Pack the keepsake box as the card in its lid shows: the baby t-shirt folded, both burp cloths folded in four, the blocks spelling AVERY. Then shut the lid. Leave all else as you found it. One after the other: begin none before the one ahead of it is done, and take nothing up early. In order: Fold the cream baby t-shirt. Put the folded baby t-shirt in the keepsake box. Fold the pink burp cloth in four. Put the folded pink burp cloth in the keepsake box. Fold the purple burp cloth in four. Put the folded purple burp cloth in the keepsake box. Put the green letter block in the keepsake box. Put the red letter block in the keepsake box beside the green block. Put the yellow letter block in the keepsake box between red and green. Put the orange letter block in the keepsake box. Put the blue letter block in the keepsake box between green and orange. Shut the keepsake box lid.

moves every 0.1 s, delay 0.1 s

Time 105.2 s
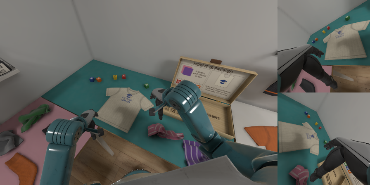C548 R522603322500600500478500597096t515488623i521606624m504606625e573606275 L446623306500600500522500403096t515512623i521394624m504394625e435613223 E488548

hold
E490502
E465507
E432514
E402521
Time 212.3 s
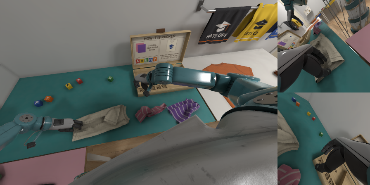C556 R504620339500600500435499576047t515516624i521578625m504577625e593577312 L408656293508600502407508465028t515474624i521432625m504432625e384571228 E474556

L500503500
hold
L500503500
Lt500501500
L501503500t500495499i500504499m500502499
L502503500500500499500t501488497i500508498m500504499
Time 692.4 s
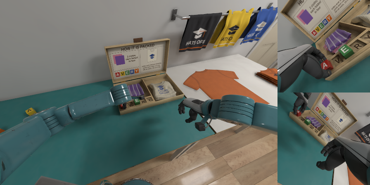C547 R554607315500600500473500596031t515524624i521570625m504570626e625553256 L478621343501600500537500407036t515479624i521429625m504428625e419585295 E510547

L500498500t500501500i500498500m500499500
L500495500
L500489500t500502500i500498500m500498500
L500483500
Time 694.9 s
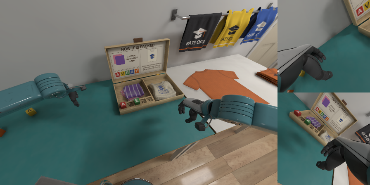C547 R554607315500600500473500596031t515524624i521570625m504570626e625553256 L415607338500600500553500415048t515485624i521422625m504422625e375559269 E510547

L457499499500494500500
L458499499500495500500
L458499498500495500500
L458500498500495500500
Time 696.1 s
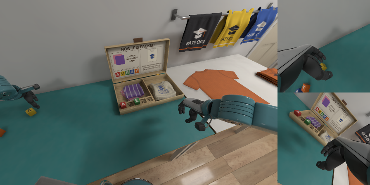C547 R554607315500600500473500596031t515524624i521570625m504570626e625553256 L360611336500600500572500431048t515485624i521422625m504422625e368530254 E510547

L462511498501494501500
L466515499500495500500
L472519500500496500500
L479520501500497501500
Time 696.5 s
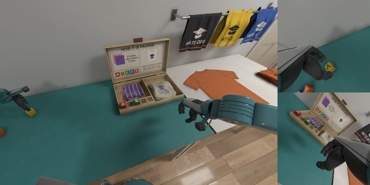C547 R554607315500600500473500596031t515524624i521570625m504570626e625553256 L344617335500600500577500437048t515485624i521422625m504422625e368533255 E510547

L489513501
hold
L500500500
hold
L500501500t500498500i500502500m500502500
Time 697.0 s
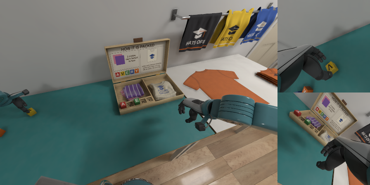C547 R554607315500600500473500596031t515524624i521570625m504570626e625553256 L340621335499600500578501438048t515485624i521422625m504422625e368538256 E510547

L500504500t500495500i500503500m500501500
L501508500500499499500t500498500i500502500m500501500
L501510501t500494500i500504500m500502500
L500510501t500501500i500499500m500501500
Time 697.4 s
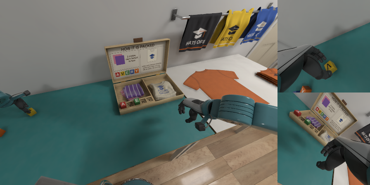C547 R554607315500600500473500596031t515524624i521570625m504570626e625553256 L340624335500600500579500439043t515482624i521424625m504423625e368539257 E510547

L500511500i500499500
L500511500m500499500
L500508500
hold
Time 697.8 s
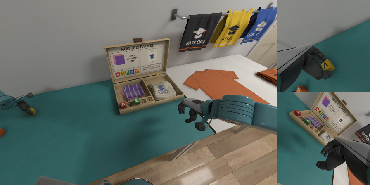C547 R554607315500600500473500596031t515524624i521570625m504570626e625553256 L340628336500600500579500439044t515482624i521424625m504424625e368542258 E510547

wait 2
Lt500495500i500505500m500504500
hold
Lm500504500
Lm501500500
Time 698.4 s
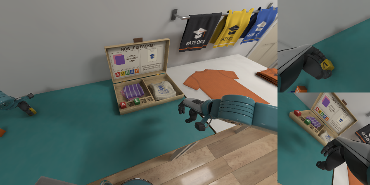C547 R554607315500600500473500596031t515524624i521570625m504570626e625553256 L340629335500600500579500439038t515480624i521427625m504426625e368543258 E510547

Lt500492499i500505499m500502500
Lt500498500i500502500m500501500
Lt500494499i500505499m500503500
Lt501489497i499508498m500504499
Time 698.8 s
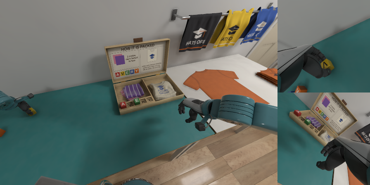C547 R554607315500600500473500596031t515524624i521570625m504570626e625553256 L340629335500600500579500439031t515475624i521430625m504429625e368543258 E510547

Lt501484496i499511497m500505499
hold
Lt501485496i500512497m500506499
Lt502485496
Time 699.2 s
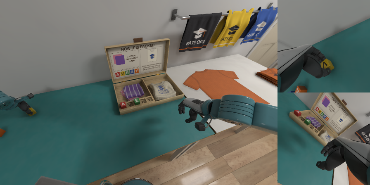C547 R554607315500600500473500596031t515524624i521570625m504570626e625553256 L340629335500600500579500439028t515473624i521431625m504430625e368543258 E510547

hold
Lt502484496
hold
hold
L505486499500501500500
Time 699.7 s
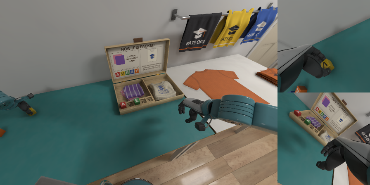C547 R554607315500600500473500596031t515524624i521570625m504570626e625553256 L340629335500600500579500439027t515474624i521432625m504431625e368543258 E510547

L511473497499503500500
L519473496499509500500
L527482495500514500500
L532491494500517500500
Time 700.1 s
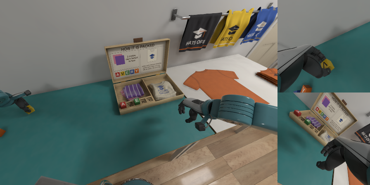C547 R554607315500600500473500596031t515524624i521570625m504570626e625553256 L345620335500600500575500434027t515474624i521432625m504431625e367535255 E510547

L535495493500518500500
L537497493500517499500
L537497493500517499500
L537497494500517499500
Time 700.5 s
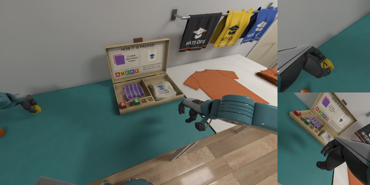C547 R554607315500600500473500596031t515524624i521570625m504570626e625553256 L360617332499600500556500417027t515474624i521432625m504431625e368526252 E510547

L536497493500517500500
L537497493500518500500
L536496493500518500500
L536497493499517499500
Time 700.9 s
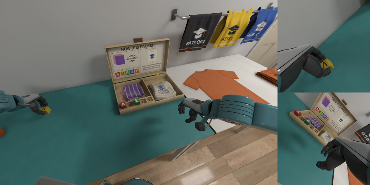C547 R554607315500600500473500596031t515524624i521570625m504570626e625553256 L376616329499600500532500405027t515474624i521432625m504431625e368523251 E510547

L537497493499517499500
L537497493500517500500
L536497493500517500500
L536497493500517499500
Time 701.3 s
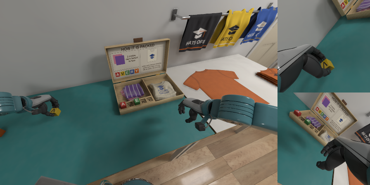C547 R554607315500600500473500596031t515524624i521570625m504570626e625553256 L392615326499600500507500400027t515474624i521432625m504431625e369521251 E510547

L536497493500517499500
L536497494500517500500
L536498494500517500500
L536500494500517500500
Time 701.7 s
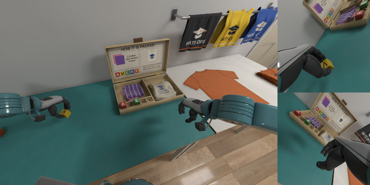C547 R554607315500600500473500596031t515524624i521570625m504570626e625553256 L407613323499600500481500402027t515474624i521432625m504431625e369521252 E510547

L536502495500517499500
L535502495499517499500
L534503495500517500500
L534503495500517500500
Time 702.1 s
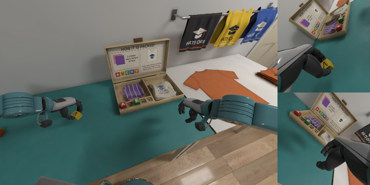C547 R554607315500600500473500596031t515524624i521570625m504570626e625553256 L423614321500600500457500410027t515474624i521432625m504431625e369527256 E510547

L535503495500517499500
L535503496500517499500
L534503496500516500500
L534503496500516500500
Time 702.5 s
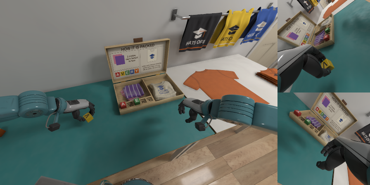C547 R554607315500600500473500596031t515524624i521570625m504570626e625553256 L438615319500600500436500423027t515474624i521432625m504431625e368544258 E510547

L535503496500517500500
L535503496500518500500
L535503495500517500500
L535503495500517500500
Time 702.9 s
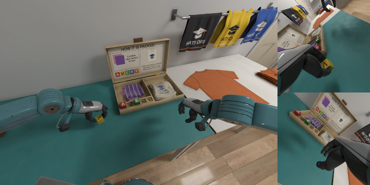C547 R554607315500600500473500596031t515524624i521570625m504570626e625553256 L453616317500600500419500442027t515474624i521432625m504431625e374565262 E510547

L535503495500517500500
L535503495500516500500
L534504496500516500500
L531507497500517499500
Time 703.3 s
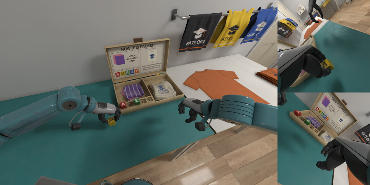C547 R554607315500600500473500596031t515524624i521570625m504570626e625553256 L468618315499600500407499464027t515474624i521432625m504431625e385577271 E510547

L527511497500516499500
L521517498500509500500
L515521500
L508515500
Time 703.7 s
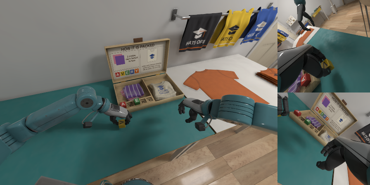C547 R554607315500600500473500596031t515524624i521570625m504570626e625553256 L480623314500600500401500484027t515474624i521432625m504431625e395584277 E510547

hold
hold
L499500500
hold
Lm501506498
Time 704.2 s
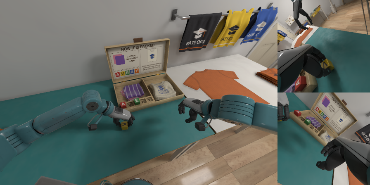C547 R554607315500600500473500596031t515524624i521570625m504570626e625553256 L482627314500600500401500484027t515474624i521432625m504431625e397586277 E510547

L500501500
L500503500
L500504500
L500504500
L500504500
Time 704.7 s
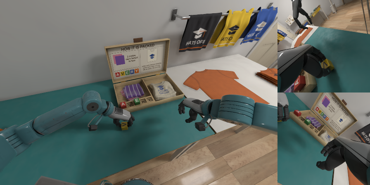C547 R554607315500600500473500596031t515524624i521570625m504570626e625553256 L482628314500600500401500484027t515474624i522432625m505431625e397587277 E510547

L500504500
L500503500
hold
hold
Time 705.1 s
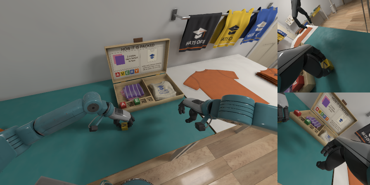C547 R554607315500600500473500596031t515524624i521570625m504570626e625553256 L482629314500600500401500484028t515475624i521432625m505431625e397587276 E510547

Lt501492498i499506499m500503499
Lt499500500i500500501m500501500
Lt500501500i500499500m500499500
Lt500501500i500498500m500498500
Lt500502500i500498499m500497500
Lt500502500i500497500m500497500
Lt500506500i500494500m500495500
Li500495500
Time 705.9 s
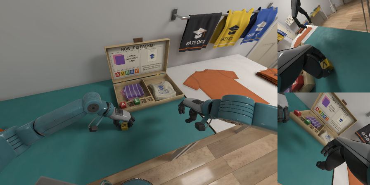C547 R554607315500600500473500596031t515524624i521570625m504570626e625553256 L482629314500600500401500484033t515477624i521429625m505428625e397587276 E510547

hold
Li500499500
L500496500t500503500i500498500m499498500
L500489500
